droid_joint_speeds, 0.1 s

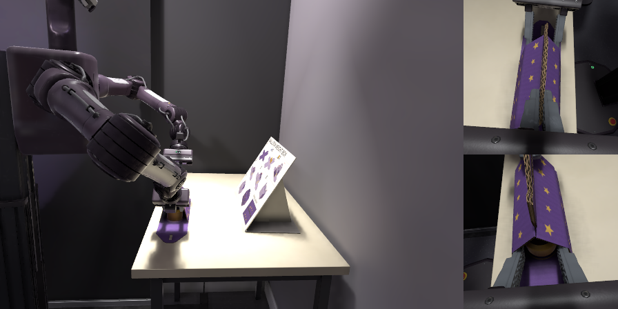R joints 58 62 -100 123 -19 -8 -127, 364 -39 62, 20 72 -67, 96 -27 0, 41. L joints 92 54 -113 113 -42 22 -133, 393 71 125, -17 -61 -77, -97 26 0, 4. Torso joints 732. Base. Camera 197 -996 471, 35 91 -22, 94 -35 5

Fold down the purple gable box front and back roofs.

[0.02, -0.01, 0.00, 0.00, -0.04, -0.04, 0.02, 0.62, -0.05, -0.02, -0.02, -0.04, 0.03, -0.02, -0.04, 0.98, 0.000, 0.000, 0.000, 0.00]
